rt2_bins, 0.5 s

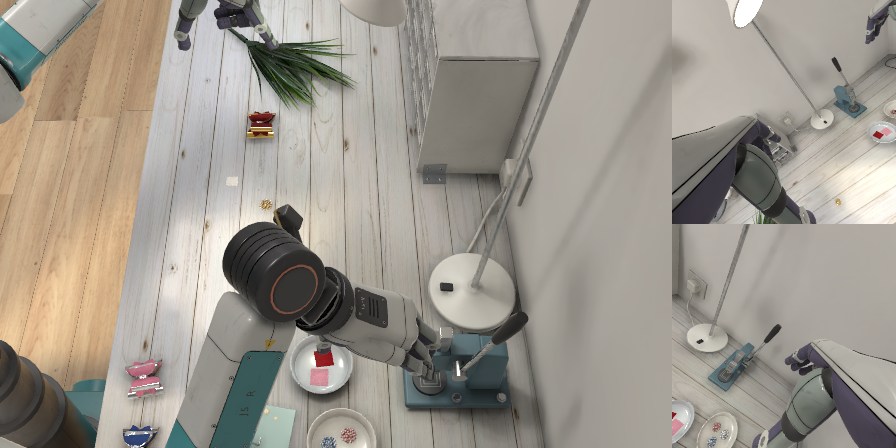R 613 -117 344, 0 0 -100, 100 0 0, 93, tips 15 -10 122, 21 103 119, 4 105 123, -13 105 119, -28 101 98. L 432 262 442, 0 0 -100, -100 0 0, 67, tips 15 10 122, 16 -103 119, 6 -40 94, -10 -36 91, -22 -41 90. Camera 546 -447 1091, 3 55 -83, 100 -1 3

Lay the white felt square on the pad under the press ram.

0 128 128 128 128 128 128 0 128 128 128 128 128 128 128 128 128 128 128 128 128 128 128 127 131 117 124 129 128 100 128 123 128 127 133 129 128 129 127 128 129 127 129 128 126
